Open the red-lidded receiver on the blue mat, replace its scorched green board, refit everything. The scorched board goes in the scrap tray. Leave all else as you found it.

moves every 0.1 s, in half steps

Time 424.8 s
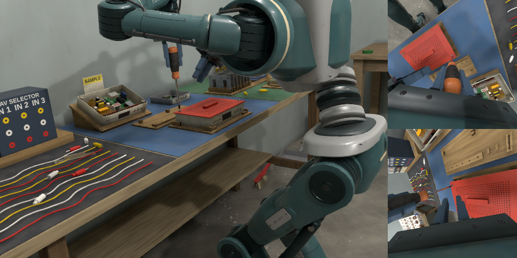C518 R497562564446574460547566559019e586522632 L480547551501600501403501474029e454506481

L502500503498382501500
L503500501500382500500
L501500502500382500500e506480498
L501500502498382501500
L502498503498382501500
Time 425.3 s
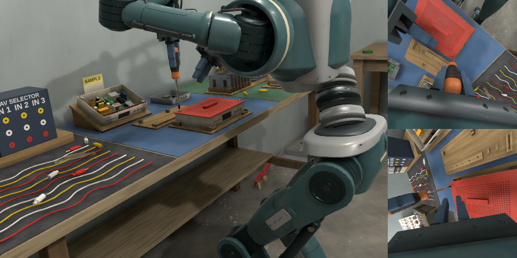C518 R497562564446574460547566559019e586522632 L481547551500600501481501402029e455501481

L501498504498384501500
L499500503497384499500e507478500
L499500503500382500500
L498498501498382501500
L497498502498382501500
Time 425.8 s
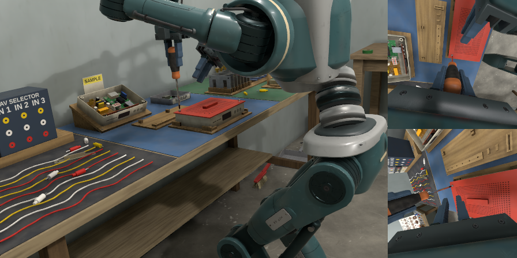C518 R497562564446574460547566559019e586522632 L481547552500600499580500440029e457496482

L497500502498382501500e508476497
L498500501498382501500
L497500499498382501500
L497500499498382501500e510476493
L496500498498382501500
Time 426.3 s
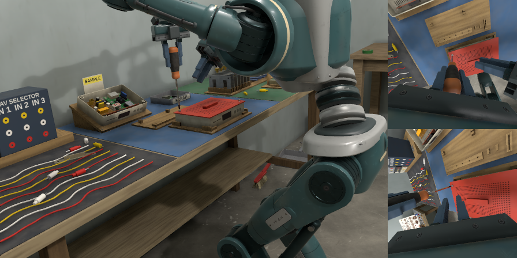C518 R497562564446574460547566559019e586522632 L480547552501600499589500546029e459489481

L499498498498382501500
L499500498498388501500e513474494
L499508498498414501500
L499516498500450500500
L500514500502520499500
